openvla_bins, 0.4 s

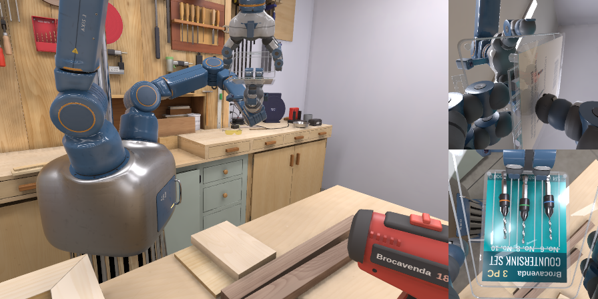R 70 -225 668, 5 79 61, 99 5 -16, 106, tips 0 -62 116, 16 67 117, -14 67 116. L 84 -197 762, -12 -32 -94, -10 95 -31, 19, tips 0 22 108, 15 -20 109, -16 -20 109. Camera 403, 2 -97 -25

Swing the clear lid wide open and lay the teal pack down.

128 126 125 140 129 127 202 128 128 128 128 128 128 128 128 128 128 128 125 133 128 128 41 128 128 128 128 128 128 128 128 128
